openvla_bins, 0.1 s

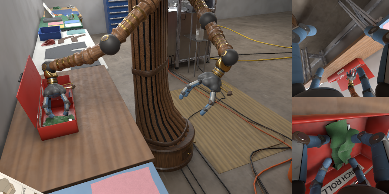R -503 100 1252, 23 97 -7, -48 5 -88, 80, tips 0 -50 178, 50 0 179, 0 50 179, -50 0 179. L 252 30 1131, -54 79 29, 29 50 -82, 160, tips 0 89 179, 90 0 179, 0 -90 179, -90 0 179. Base. Camera 1599, -3 -86 -51

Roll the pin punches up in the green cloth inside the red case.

129 129 127 128 128 128 104 128 128 128 128 128 128 128 128 128 128 128 128 128 128 128 128 128 128 208 128 128 128 128 128 128 128 128 128 128 128 128 128 128 128
